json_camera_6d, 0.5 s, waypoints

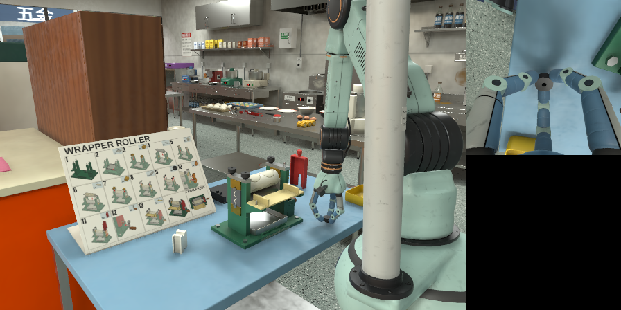R 290 191 1065, 1 96 27, -47 -24 85, 19, tips 0 -16 146, 16 9 146, -16 10 147. Base. Camera 501, 0 -96 -27
{"arm": {"position": [0.290, 0.191, 1.065], "rotation": [-0.883, 0.131, -0.451, -0.470, -0.236, 0.851], "gripper": 0.019, "thumb": [0.000, -0.016, 0.146], "index": [0.016, 0.009, 0.146], "middle": [-0.016, 0.010, 0.147]}, "base": [0.000, 0.000, 0.000]}

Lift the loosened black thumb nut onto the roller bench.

{"arm": {"position": [0.290, 0.200, 1.069], "rotation": [-0.885, 0.135, -0.446, -0.466, -0.240, 0.852], "gripper": 0.027, "thumb": [0.000, -0.021, 0.146], "index": [0.020, 0.011, 0.147], "middle": [-0.020, 0.012, 0.147]}, "base": [0.000, 0.000, 0.000]}
